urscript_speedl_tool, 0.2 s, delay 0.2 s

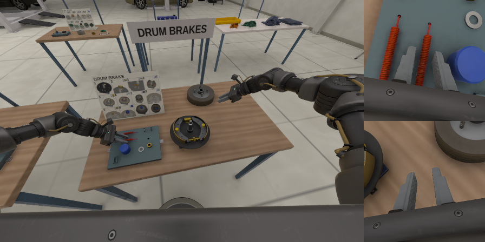R 244 510 589, -64 72 27, 39 1 92, 25. L -334 626 366, 63 77 13, 20 0 -98, 27. Base. Head -1 51. Camera 643, 0 78 63, 100 0 0

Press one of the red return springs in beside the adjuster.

speedl(in_tool([0.000, 0.000, 0.000, 0.00, 0.00, 0.00]), a=5) # right
rq_move(197) # right
speedl(in_tool([0.000, 0.000, 0.000, 0.00, 0.00, 0.00]), a=5) # left
rq_move(254) # left
set_base([0.000, 0.000, 0.00])
set_head([0.00, 0.00])
